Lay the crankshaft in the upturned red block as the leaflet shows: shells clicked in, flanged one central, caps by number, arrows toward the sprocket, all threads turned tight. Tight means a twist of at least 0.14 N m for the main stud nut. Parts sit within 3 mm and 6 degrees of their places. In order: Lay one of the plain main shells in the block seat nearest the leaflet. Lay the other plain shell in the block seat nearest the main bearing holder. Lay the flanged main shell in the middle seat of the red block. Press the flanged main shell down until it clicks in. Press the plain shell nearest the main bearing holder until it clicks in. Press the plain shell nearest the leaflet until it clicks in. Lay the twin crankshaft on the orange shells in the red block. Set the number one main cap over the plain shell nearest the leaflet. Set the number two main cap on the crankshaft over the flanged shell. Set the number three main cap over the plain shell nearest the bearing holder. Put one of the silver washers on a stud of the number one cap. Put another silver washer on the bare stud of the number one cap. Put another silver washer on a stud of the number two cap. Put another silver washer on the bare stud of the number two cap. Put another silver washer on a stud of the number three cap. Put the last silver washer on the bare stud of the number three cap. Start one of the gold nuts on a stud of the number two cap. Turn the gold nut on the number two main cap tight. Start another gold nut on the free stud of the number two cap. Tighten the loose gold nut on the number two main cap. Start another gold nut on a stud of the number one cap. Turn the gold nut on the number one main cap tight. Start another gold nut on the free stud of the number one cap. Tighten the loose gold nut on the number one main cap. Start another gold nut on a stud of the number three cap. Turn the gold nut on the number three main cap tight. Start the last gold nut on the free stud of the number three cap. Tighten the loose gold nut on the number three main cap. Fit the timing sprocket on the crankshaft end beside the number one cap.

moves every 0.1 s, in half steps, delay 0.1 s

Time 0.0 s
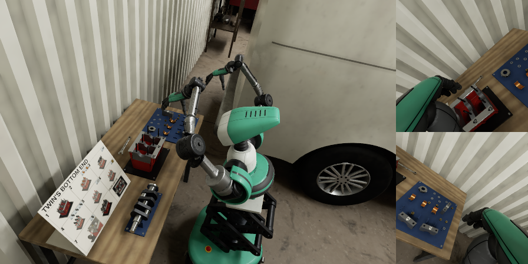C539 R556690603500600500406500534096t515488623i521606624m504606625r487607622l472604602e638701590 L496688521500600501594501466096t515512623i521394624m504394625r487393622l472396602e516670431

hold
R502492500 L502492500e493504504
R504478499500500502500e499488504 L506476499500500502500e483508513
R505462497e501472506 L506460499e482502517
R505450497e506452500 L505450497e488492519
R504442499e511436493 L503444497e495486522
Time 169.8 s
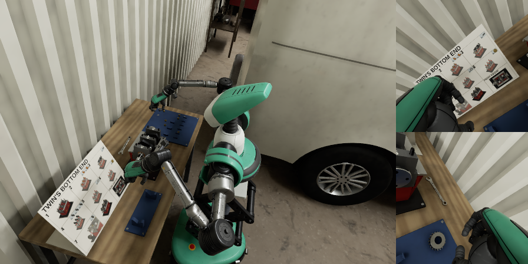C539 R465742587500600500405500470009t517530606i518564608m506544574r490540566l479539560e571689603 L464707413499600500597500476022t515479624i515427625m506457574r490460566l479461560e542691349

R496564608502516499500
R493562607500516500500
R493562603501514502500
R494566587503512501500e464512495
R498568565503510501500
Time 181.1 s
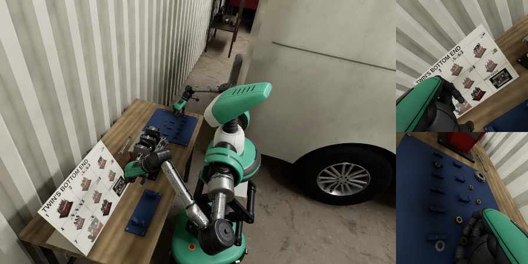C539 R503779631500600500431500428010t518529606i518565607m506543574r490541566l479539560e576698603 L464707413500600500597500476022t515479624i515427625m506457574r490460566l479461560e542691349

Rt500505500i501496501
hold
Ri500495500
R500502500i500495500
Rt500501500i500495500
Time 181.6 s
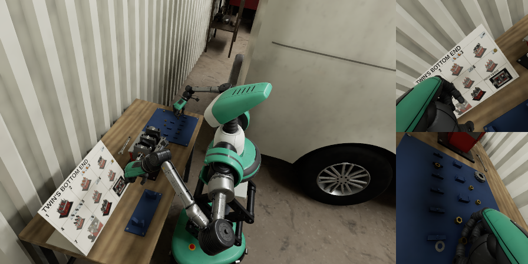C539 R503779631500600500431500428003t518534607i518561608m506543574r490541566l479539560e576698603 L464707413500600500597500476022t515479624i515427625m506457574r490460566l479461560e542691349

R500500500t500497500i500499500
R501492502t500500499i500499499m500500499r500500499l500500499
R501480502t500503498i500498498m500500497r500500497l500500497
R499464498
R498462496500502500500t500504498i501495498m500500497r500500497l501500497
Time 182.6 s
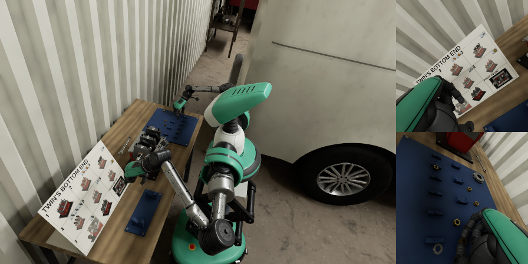C539 R502777630500600500430500429002t518534606i519558607m507544568r490541561l479540555e577698603 L464707413500600500597500476022t515479624i515427625m506457574r490460566l479461560e542691349

Rm500500497r500501497l500501498
hold
hold
Ri500497499m500501499r500501499l500501499
Rt500501500i500499500m500501500r500501500l501500500
Rt500499500i500501500m500500501r500500501l500500501
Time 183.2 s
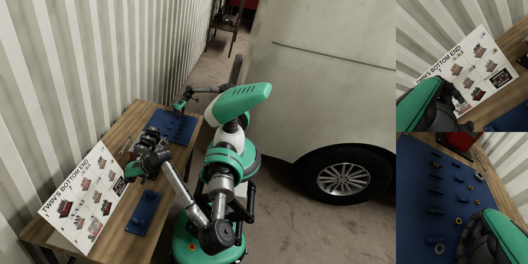C539 R502779630499600500429500429002t518534606i518558607m507544564r490542557l478541552e577698603 L464707413500600500597500476022t515479624i515427625m506457574r490460566l479461560e542691349

R501498502t500498500l500499501
R500484500t500498500i500502500
R500470500t500497501i500503500
R500468500t500496500i500504500
R500478500500498500500t500498500i499504500m500499503r500500502l500500502
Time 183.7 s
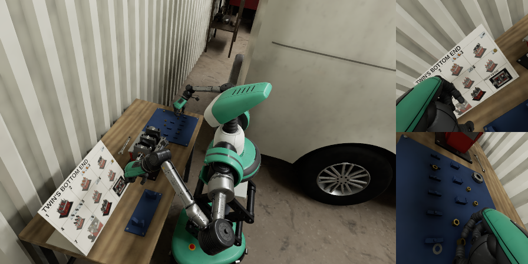C539 R502777630499600501429500429005t518532606i518560608m507544565r490542558l478540553e579698603 L464707413500600500597500476022t515479624i515427625m506457574r490460566l479461560e542691349

R501488502i499503500m500500506r500500504l501498503
Rm500500506r500499503l501499505
R500500500i500501500m500500506
Rr499500502l500500503
Rr500500502
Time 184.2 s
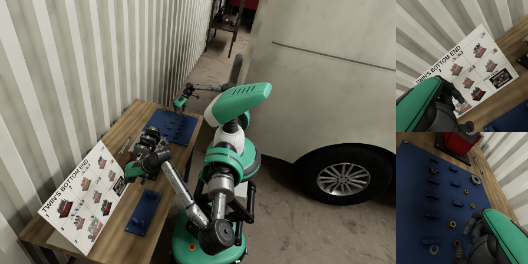C539 R502773630499600501430500429010t518529606i518565608m507543571r490541561l479539557e580697603 L464707413500600500597500476022t515479624i515427625m506457574r490460566l479461560e542691349

Rr500500502l500500502
R500506500499502498500m500501501r500500502
R498520501497504499500r500500502
R499528503498504501500r500500502
R500528500
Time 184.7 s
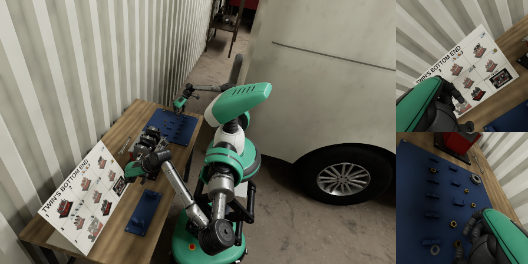C539 R502775630500600500429500430010t518529606i518565608m507544574r490541564l479539560e578698603 L464707413500600500597500476022t515479624i515427625m506457574r490460566l479461560e542691349

R500520500r500499501
hold
hold
R502500499500502500500t500503500i500498500
Rt500505500i500496500
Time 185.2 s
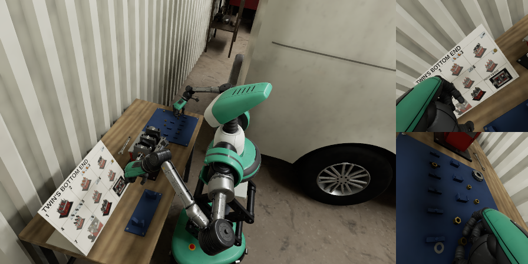C539 R502779630499600499428499430010t518529606i518565607m507544574r490540566l479539560e577699603 L464707413500600500597500476022t515479624i515427625m506457574r490460566l479461560e542691349

R500500500i500496500
Ri501496500
Ri501496500
R500498500t500501500i501496500
R500490500t500498500i500499500
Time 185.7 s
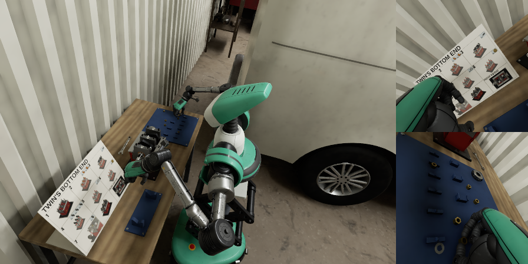C539 R502779630499600499428499431003t518534606i519560607m507544574r490540566l479539560e577699603 L464707413500600500597500476022t515479624i515427625m506457574r490460566l479461560e542691349

R501478502500498500500t500501498i500498498m500500498r500501498l500500498
R500464500t500503498i500498498m500500497r500500497l501500497
R499462498500498500500m500500497
R501492497502496499500t501504499i501496499m500500497r500500497l501501497
R501526497m500500497r500500497e487498502
